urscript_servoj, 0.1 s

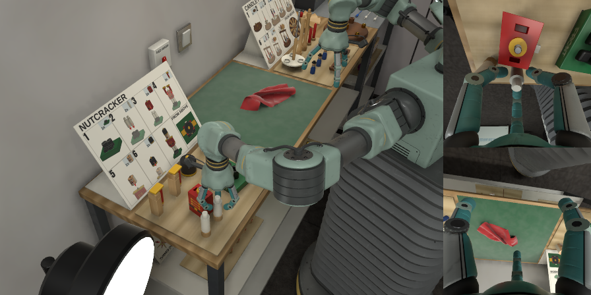R joints 101 12 -75 108 -120 129 143, 383 9 242, 0 0 -100, 0 100 0, 142, tips 0 -82 147, 71 41 147, -71 41 147. L joints 44 108 -61 113 -108 85 -52, 258 568 80, 0 0 -100, 81 -59 0, 37, tips 0 26 147, 23 -13 146, -23 -13 146. Torso joints 356. Base. Camera -334 996 931, 60 -45 -66, -60 -80 -1
servoj([1.7679, 0.2088, -1.3024, 1.8826, -2.0980, 2.2566, 2.4941]) # right
rq_move(0) # right
set_thumb([0.000, -0.082, 0.147]) # right
set_index([0.071, 0.041, 0.147]) # right
set_middle([-0.071, 0.041, 0.147]) # right
servoj([0.7744, 1.8866, -1.0582, 1.9805, -1.8926, 1.4795, -0.9151]) # left
rq_move(189) # left
set_thumb([0.000, 0.026, 0.147]) # left
set_index([0.023, -0.013, 0.146]) # left
set_middle([-0.023, -0.013, 0.146]) # left
set_torso([0.356])
set_base([0.000, 0.000, 0.0000])

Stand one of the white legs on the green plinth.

rq_move(207) # left
set_thumb([0.000, 0.021, 0.147]) # left
set_index([0.019, -0.011, 0.146]) # left
set_middle([-0.019, -0.011, 0.146]) # left
set_base([0.000, 0.000, 0.0002])
